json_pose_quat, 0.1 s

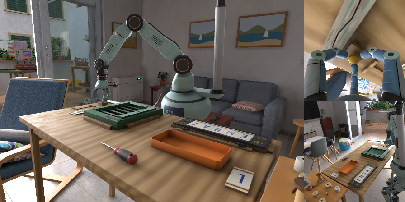R 250 -446 24, 1 0 -100, 100 9 1, 34, tips 0 -25 132, 22 12 132, -21 12 132. Base. Camera 1058 636 319, -76 -61 -21, -63 78 3
{"arm": {"position": [0.250, -0.446, 0.024], "rotation": [0.004, 0.675, 0.737, 0.003], "gripper": 0.034, "thumb": [0.000, -0.025, 0.132], "index": [0.022, 0.012, 0.132], "middle": [-0.021, 0.012, 0.132]}, "base": [0.000, 0.000, 0.000]}

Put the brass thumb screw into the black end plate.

{"arm": {"rotation": [0.004, 0.675, 0.738, 0.002], "gripper": 0.031, "thumb": [0.000, -0.024, 0.131], "index": [0.018, 0.010, 0.131], "middle": [-0.018, 0.010, 0.131]}}
